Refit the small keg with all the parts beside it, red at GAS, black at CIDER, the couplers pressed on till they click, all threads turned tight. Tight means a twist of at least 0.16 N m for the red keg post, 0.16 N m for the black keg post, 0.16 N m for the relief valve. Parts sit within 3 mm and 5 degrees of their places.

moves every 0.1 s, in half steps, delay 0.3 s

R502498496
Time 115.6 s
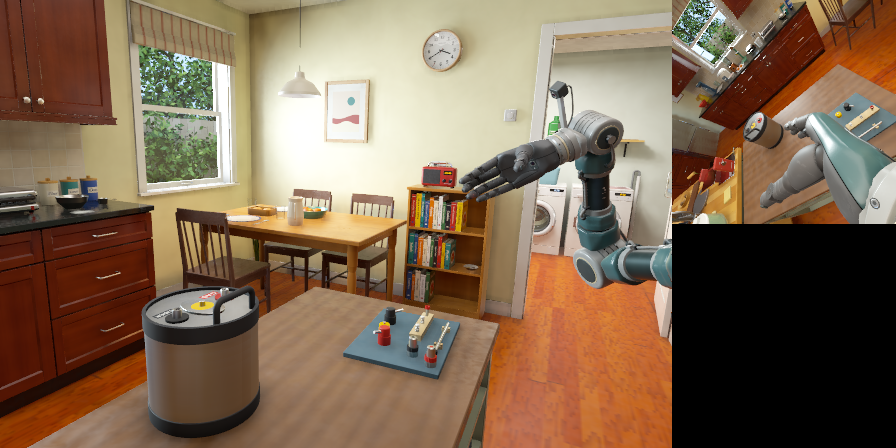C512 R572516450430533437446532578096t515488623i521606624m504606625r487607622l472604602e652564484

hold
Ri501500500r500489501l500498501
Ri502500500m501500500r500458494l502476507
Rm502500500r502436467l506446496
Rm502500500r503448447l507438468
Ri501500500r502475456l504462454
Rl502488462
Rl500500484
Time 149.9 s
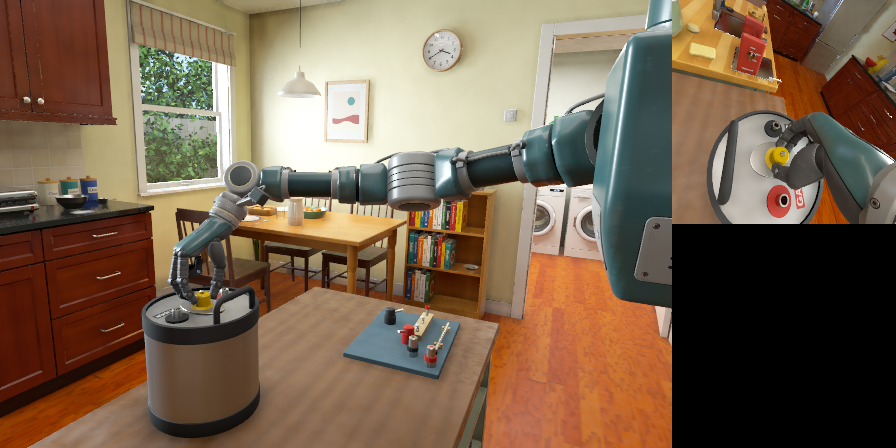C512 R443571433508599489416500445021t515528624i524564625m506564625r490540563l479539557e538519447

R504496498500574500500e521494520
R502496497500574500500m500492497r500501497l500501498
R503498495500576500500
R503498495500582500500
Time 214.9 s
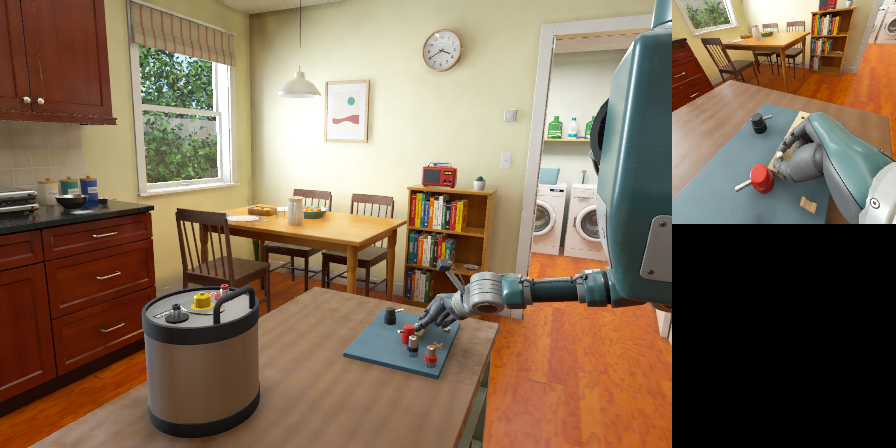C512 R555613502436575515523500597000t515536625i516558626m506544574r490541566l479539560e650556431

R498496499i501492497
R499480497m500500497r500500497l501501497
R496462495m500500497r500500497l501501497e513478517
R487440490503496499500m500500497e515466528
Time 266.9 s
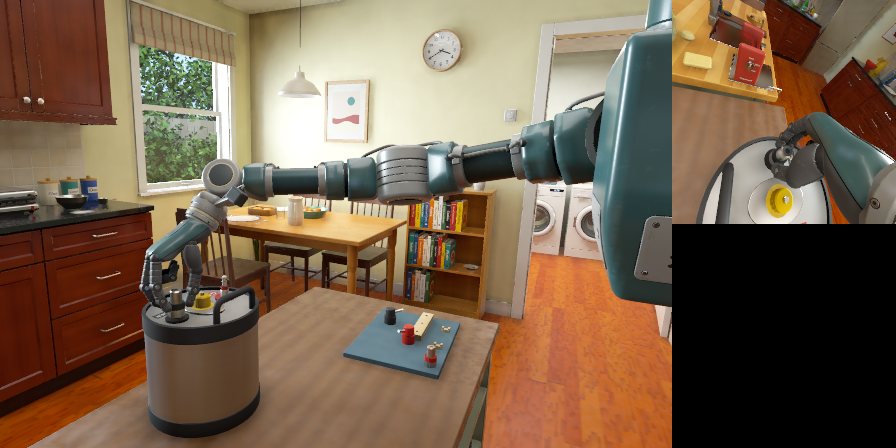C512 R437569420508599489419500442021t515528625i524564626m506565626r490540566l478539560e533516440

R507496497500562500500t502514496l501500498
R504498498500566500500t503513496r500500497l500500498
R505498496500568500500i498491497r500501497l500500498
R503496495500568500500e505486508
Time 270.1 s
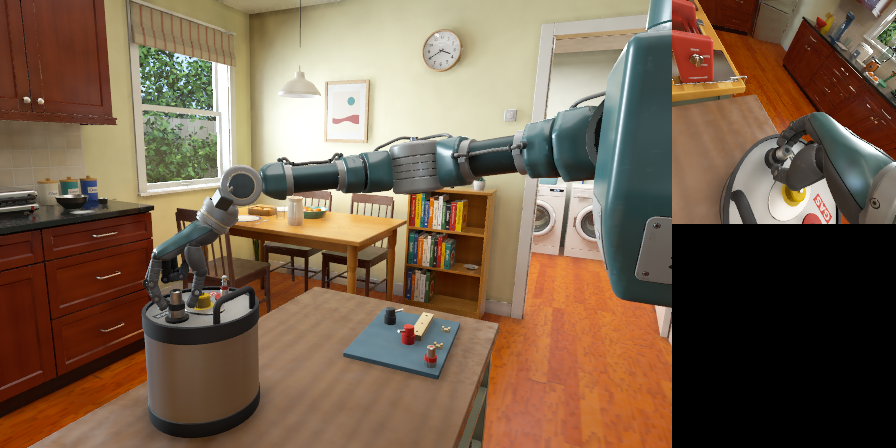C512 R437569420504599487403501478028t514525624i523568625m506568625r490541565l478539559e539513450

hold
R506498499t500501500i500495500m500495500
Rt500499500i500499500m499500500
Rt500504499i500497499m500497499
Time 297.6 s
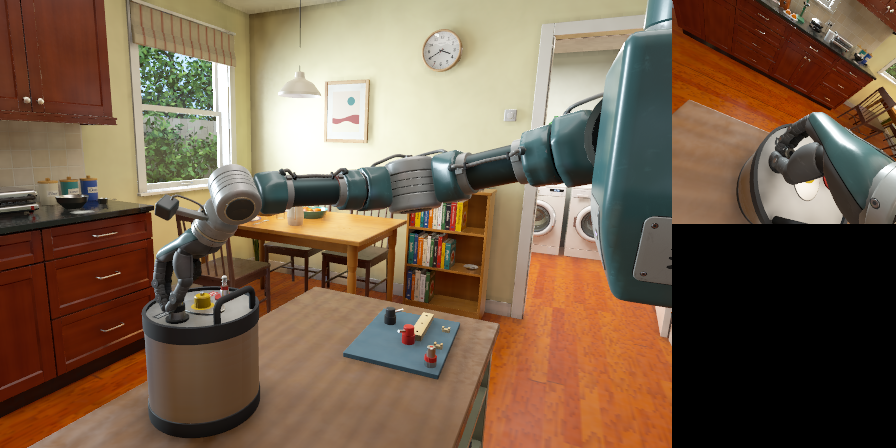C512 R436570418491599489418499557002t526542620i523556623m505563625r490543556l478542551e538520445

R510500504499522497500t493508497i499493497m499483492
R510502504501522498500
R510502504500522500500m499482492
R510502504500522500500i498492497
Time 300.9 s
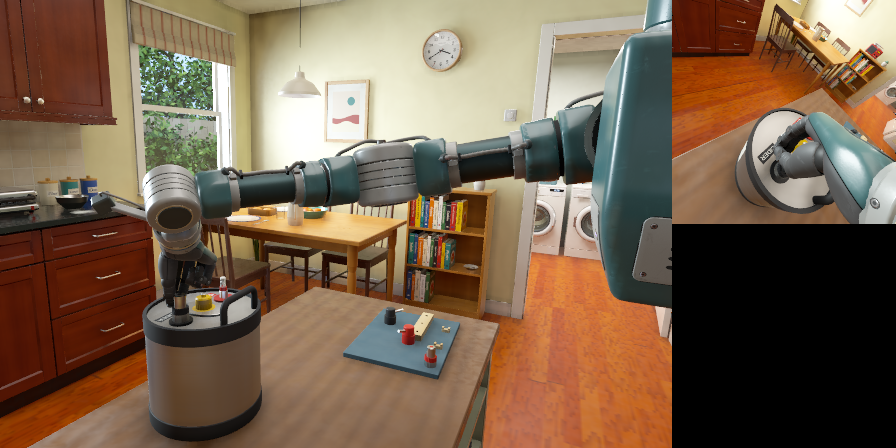C512 R436570420486599500498499600000t523550619i525557626m508550623r490543556l478542551e523514421

Rt492474504i500510501m500515502r500499504l501498505
Rt493478503i499505500m499506501r500500502l500499504
Rt492479502r500500502
Rt491480502i500500499r500500502
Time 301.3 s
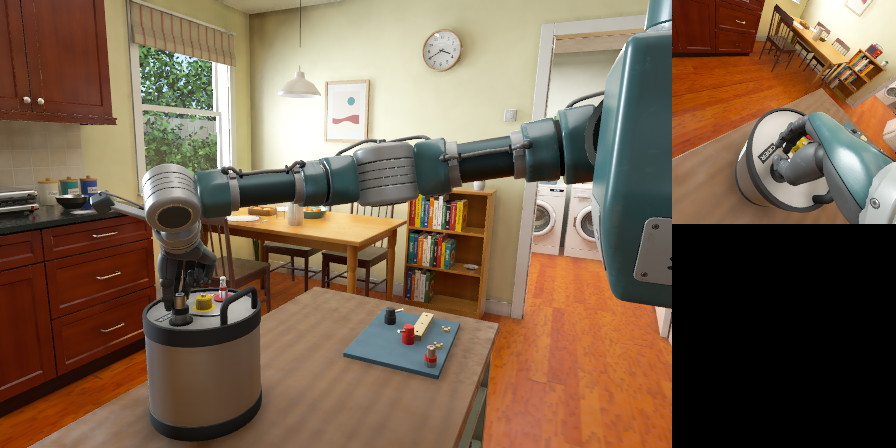C512 R436569420485599500498499600014t520537622i525566626m507565625r490540562l479539556e523514421

Rt493490500r500500502
Rt501503500i500501500m500501500r500500502
R503502499500482500500t504508500
R508502495500456500500t504509500
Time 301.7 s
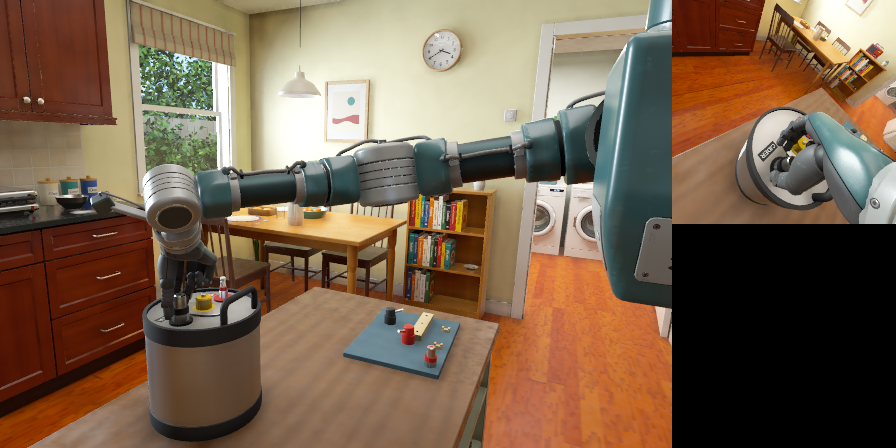C512 R436570419486599500498500600038t512515624i524569625m506568626r490540564l478539559e523514421

R508500498500432500500m500501500
R506498501500414500500t501503500e545500587
R503498502500406500500t500503500
R502498504500404500500t498504500e547496572
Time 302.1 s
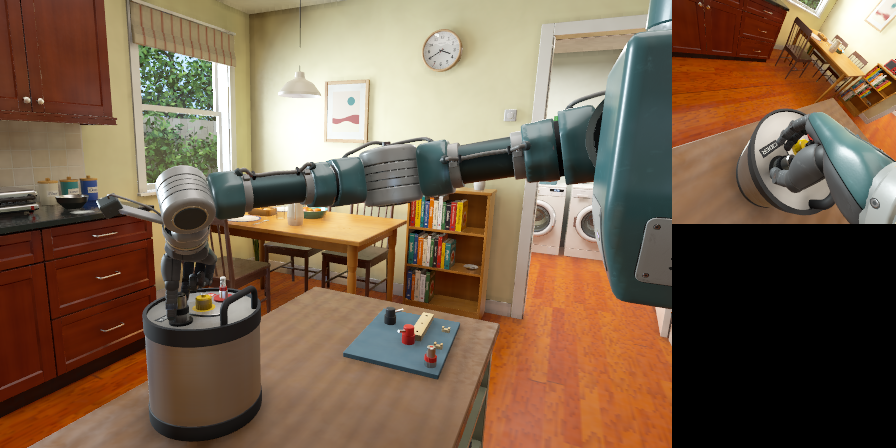C512 R436570419486599497476500597033t515521624i524570625m506569626r490540566l478539559e525515427

R502498504502406501500t495505499
R501496506501408503500t494506499
R497498508499416502500t493507499
R496498507499428502500t495508499e508498510
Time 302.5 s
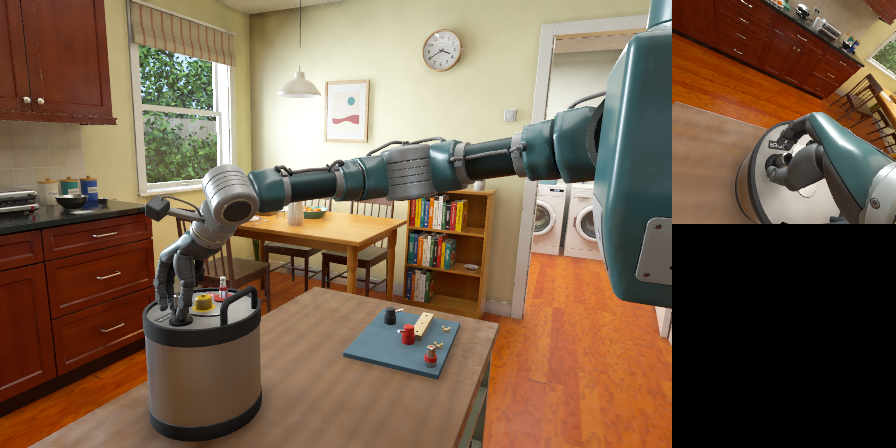C512 R437570418493599489419501559035t519520625i524570626m506570626r490540566l478539559e535514444

R494498501501452503500t497508498
R497496498501480503500
Rt501504499
hold
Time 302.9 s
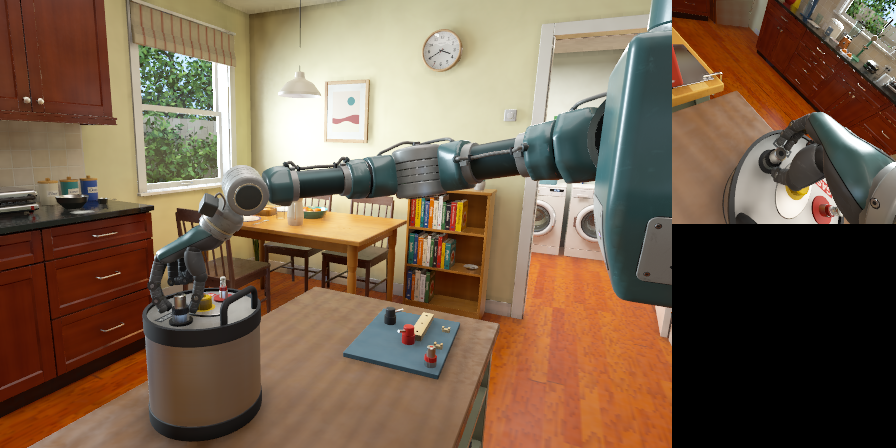C512 R437570420500599486400500505031t512524625i524570626m506570626r490540566l478539559e540514451

Rt503503500
Rt504503500
Rt505502500
Rt505502500
R501498494t505503500i500499500m500499500
R504498490t504502500m500498500
R506496487t504501500m500499500
R507496485t503500500i500495500m500494500
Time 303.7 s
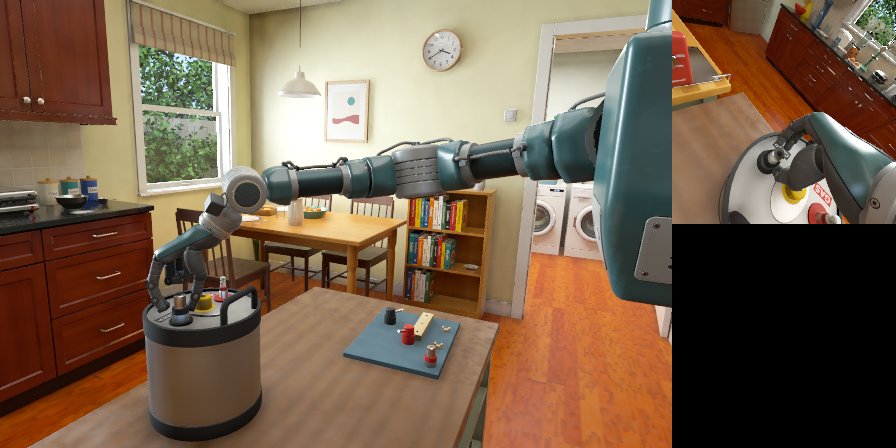C512 R437570420500599486400500501030t512525624i524570626m506570626r490540566l478539559e541514451

Ri500495500
Ri500494500m500494500
Rt502501500i500494500m500494500
Ri500494500m500494500
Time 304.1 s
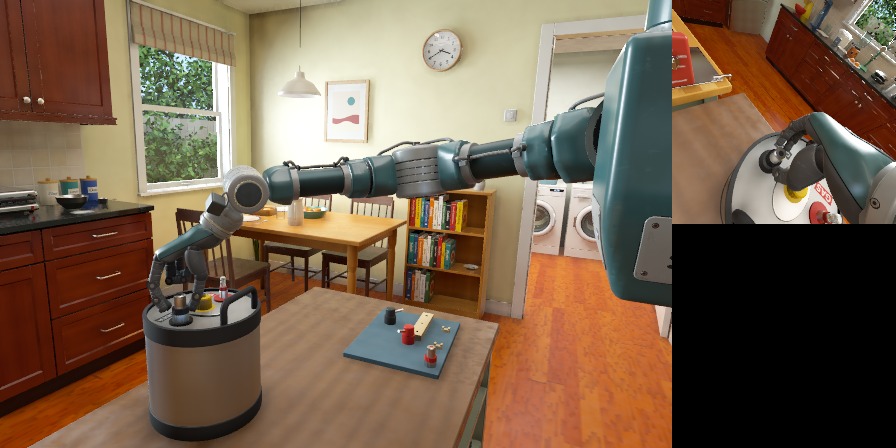C512 R438570419499599486400499501029t513524624i524568626m506568626r490540566l478539559e541514452

Ri500494500m500494500
Ri500494500m500494500
Ri500499500m500494500
Rt502503500i499498499m500496499
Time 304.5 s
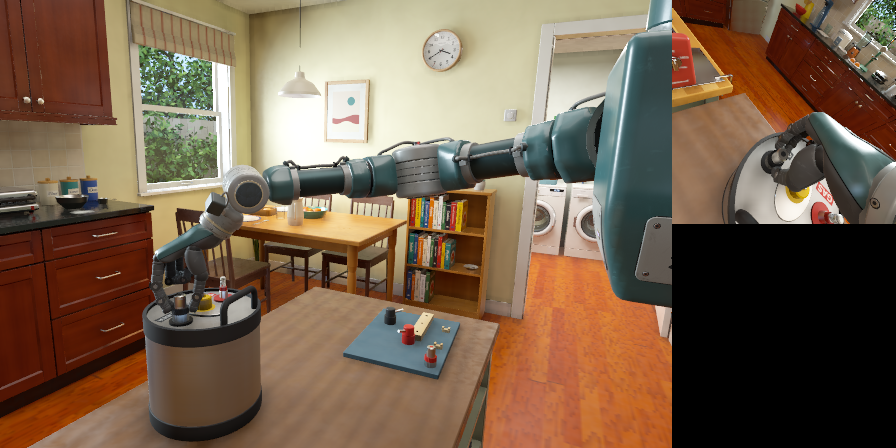C512 R438570418500599486400500501022t513523624i524560626m506560626r490540566l478539559e541514451

R502500497500504500500t503512498i498493498m500497498r500500499l501500499
R502500497500510500500t504522495i498488496m499493495r500500497l501500497
R502500497500514500500t504523494
R502500497500518500500t505525493i497487495m499491495r500500497
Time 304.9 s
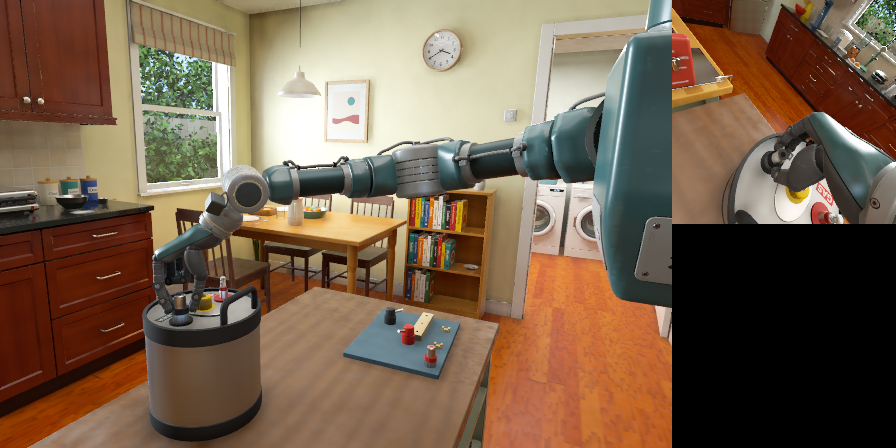C512 R438570418500599486400500501019t513522625i524558626m506554626r490540566l478539559e541514451

R500500496500520500500t506526492i496485494r500500497l501501497
R500500496500520500500t507529490i496484493m500490494
R501500494500520500500r500500497
R501500494500522500500t509528491r500501497l500500498
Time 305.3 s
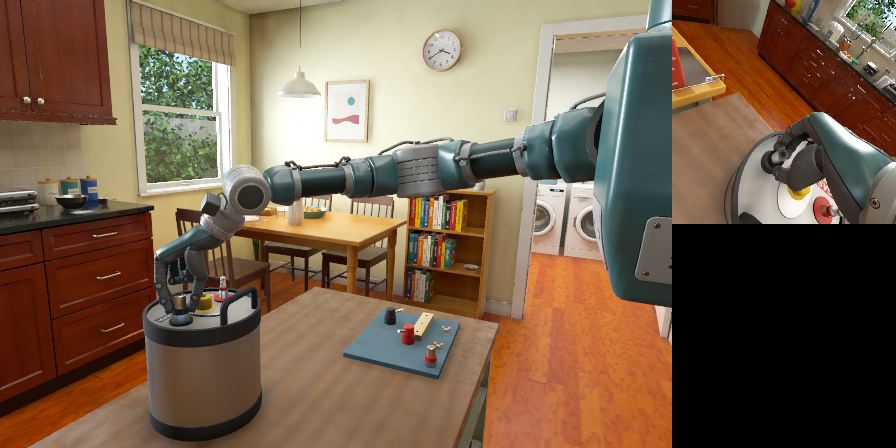C512 R438570418498599486401500511015t511525624i525557626m506553624r490540563l479539557e541514452

R501498491501522498500m498489494l500500498
R501498491501520498500
R501500491500520500500t512527491r500501498l500501498
R499498490499520502500
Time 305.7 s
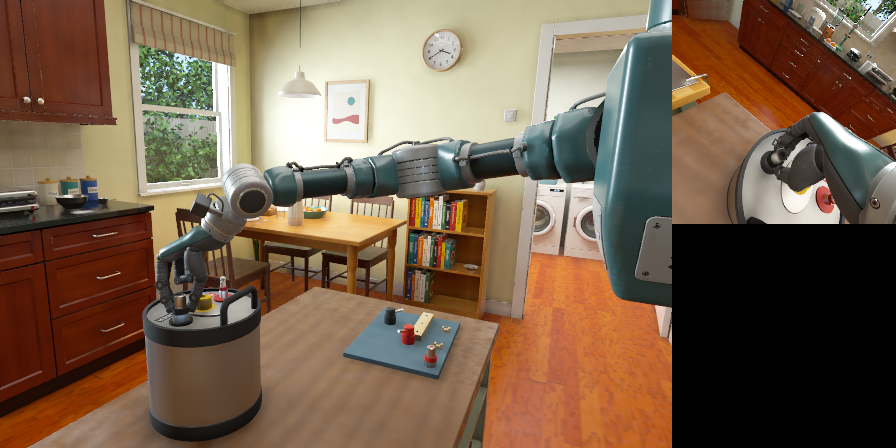C512 R438570419496599487403500526013t509527624i524556626m507553625r490540560l479540554e541514451

R499498490500520500500t514527491i497485493m500492495e489496488
R499498490500522500500t515527491r499501499l500501499e487494487
R497498489500522500500
R497498489500520500500t517526491i495485493r499501499l500501500
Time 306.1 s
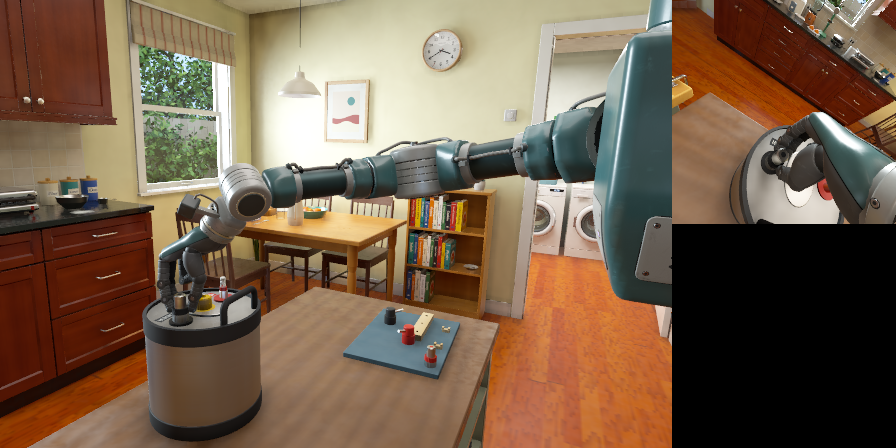C512 R438570419494599488409500541011t507528623i524556626m505551624r490541557l479541551e539514450

R496498488499516502500
R496498488499512502500t519526491
R497498486500508500500
R494498487500508500500t518526491i498484493m500497499r500501500
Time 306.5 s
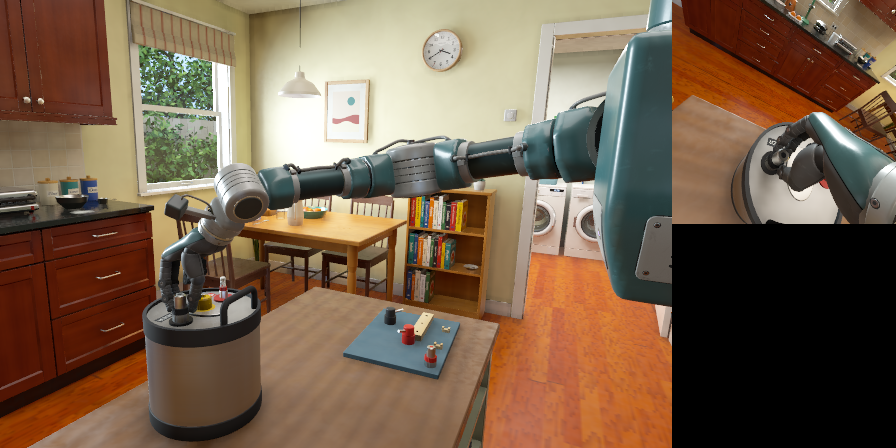C512 R438570419493599489416500554010t506529623i525555625m506551624r490542556l478542551e537513448

R495498490499508502500t515524492m500498500
R495498492499506502500m500499500
R494498494500510500500
R494496494500516500500
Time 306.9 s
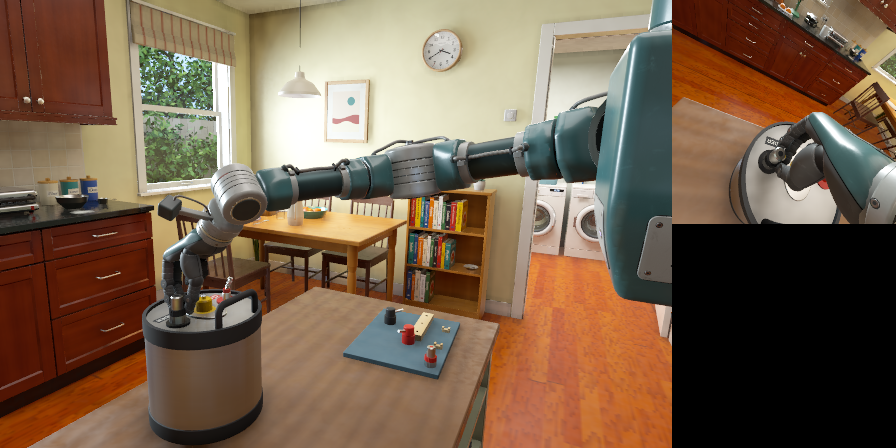C512 R438570418492599490420500561005t510530623i522555625m505544619r489543556l478542551e536514446

R494496494499520502500
R494498494499522502500
R494498494500518500500t506526490i499488495m500498499
R496496488500512500500t503519492i499491497m500494498
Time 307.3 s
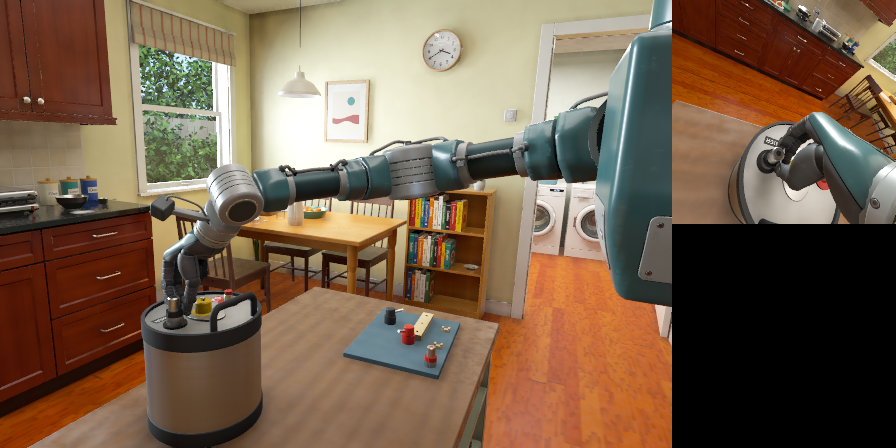C512 R438570418491599490425500567004t512530623i522554625m505543619r490543556l478542551e535514445

R497496489502508501500i499491498
R497496489500506500500t503516494m499492497
R500498488500506500500t503516494i498492497m499491496
R500498488499506502500t503516494m499490496
